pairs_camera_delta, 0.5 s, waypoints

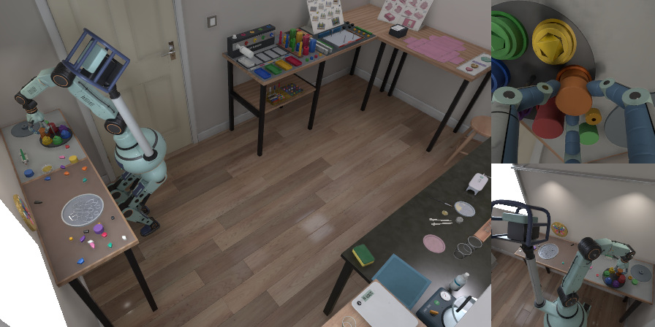R -1244 -201 2068, -2 70 72, -94 -26 23, 32, tips 0 -25 145, 21 14 144, -20 10 144. Base. Camera 1411, 1 -70 -71

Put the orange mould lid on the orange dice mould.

position x=-2 y=-3 z=+1 rotation rx=-0.1 ry=+0.3 rz=-0.2 grip=-13 thumb thumb_x=+0 thumb_y=+14 thumb_z=-6 index index_x=-17 index_y=-11 index_z=-8 middle middle_x=+17 middle_y=-9 middle_z=-8 | base forward=+0 left=+0 turn_left=+0.0
